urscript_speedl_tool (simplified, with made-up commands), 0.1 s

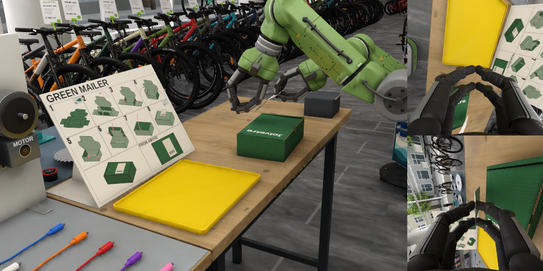R 224 327 1292, -76 53 38, 48 85 -23, 0, tips 19 -5 146, 18 6 146, -18 6 145, -18 -5 146. L 77 292 1036, -42 90 14, -86 -44 26, 0, tips 18 6 146, 18 -7 146, -18 -5 146, -18 8 146. Base. Camera 1341, -1 34 94, 100 4 0

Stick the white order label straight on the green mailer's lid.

right: speedl(in_tool([0.010, 0.001, -0.005, 0.00, 0.00, 0.00]), a=5)
right: rq_move(255)
right: set_thumb([0.000, 0.000, 0.000])
right: set_index([0.000, 0.000, 0.000])
right: set_middle([0.000, 0.000, 0.000])
right: set_ring([0.000, 0.000, 0.000])
left: speedl(in_tool([-0.007, -0.002, -0.004, 0.00, 0.00, 0.00]), a=5)
left: rq_move(255)
left: set_thumb([0.000, 0.000, 0.000])
left: set_index([0.000, 0.000, 0.000])
left: set_middle([0.000, 0.000, 0.000])
left: set_ring([0.000, 0.000, 0.000])
set_base([0.000, 0.000, 0.00])
